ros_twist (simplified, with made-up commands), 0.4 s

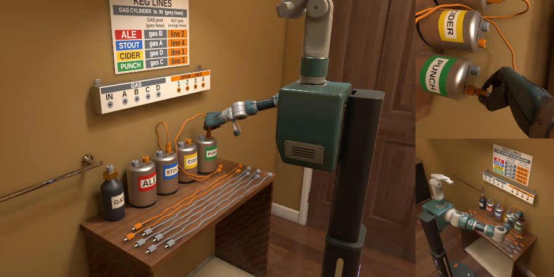R 643 -475 226, 56 -57 -60, 73 68 5, 4, tips 15 35 123, 16 61 125, 7 46 63, -11 44 55, -23 42 51. Base. Camera -151 961 727, 46 -83 -32, -87 -49 1

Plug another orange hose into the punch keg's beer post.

twist: {linear: {x: -0.004, y: -0.004, z: -0.023}, angular: {x: 0.00, y: 0.00, z: 0.00}}
gripper: {position: 0.000}
thumb: {thumb_x: 0.000, thumb_y: 0.000, thumb_z: 0.000}
index: {index_x: 0.000, index_y: 0.000, index_z: 0.000}
middle: {middle_x: 0.000, middle_y: 0.000, middle_z: 0.000}
ring: {ring_x: 0.000, ring_y: 0.000, ring_z: 0.000}
little: {little_x: 0.000, little_y: 0.000, little_z: 0.000}
cmd_vel: {linear: {x: 0.000, y: 0.000}, angular: {z: 0.000}}
